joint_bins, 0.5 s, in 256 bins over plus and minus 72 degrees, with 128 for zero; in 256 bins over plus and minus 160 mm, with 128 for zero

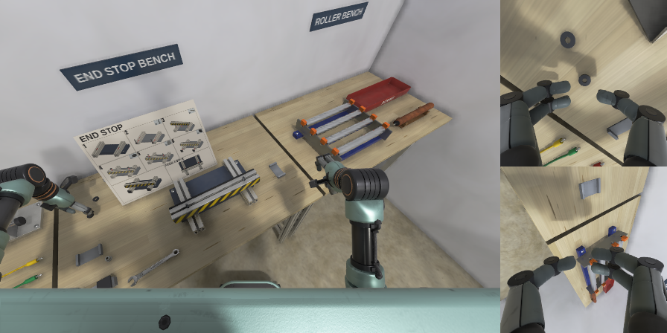R joints -7 3 134 1 -88 -16, 482 -247 1037, 64 -2 -77, 74 31 60, 20, tips 0 -19 130, 12 18 130, -12 18 131. L joints 6 55 65 55 -82 55, 404 632 893, 0 0 -100, -26 -97 0, 34, tips 0 26 130, 12 -25 131, -12 -25 130. Torso joints 820. Base. Head 0 54. Camera 125 2 1572, 58 0 -81, 0 -100 0

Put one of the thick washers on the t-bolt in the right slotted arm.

128 128 128 128 128 128 40 128 128 128 128 128 128 128 128 128 132 121 118 122 133 123 70 128 128 128 128 128 128 128 128 128 128 128 128 128 128 128
